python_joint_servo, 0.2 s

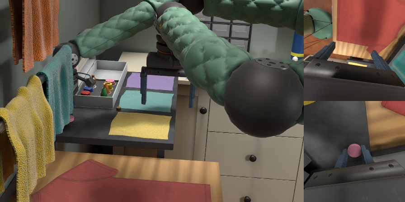R joints 94 25 -113 69 101 -71 42, 965 -148 48, 0 0 -100, 0 100 0, 41. L joints 99 50 -92 125 97 -90 -15, 620 162 252, 0 0 -100, 100 0 0, 110. Torso joints 680. Base. Camera 562 1331 708, 8 -93 -37, -99 -10 4
right.servo_j([1.642, 0.435, -1.978, 1.212, 1.766, -1.235, 0.734])
right.gripper.move(0.041)
left.servo_j([1.732, 0.875, -1.613, 2.183, 1.696, -1.575, -0.265])
left.gripper.move(0.110)
torso.move(0.680)
base.move(0.000, 0.000, 0.000)

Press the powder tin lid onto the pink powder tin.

right.servo_j([1.666, 0.442, -1.969, 1.224, 1.777, -1.261, 0.735])
right.gripper.move(0.032)
left.servo_j([1.731, 0.874, -1.614, 2.182, 1.694, -1.575, -0.265])
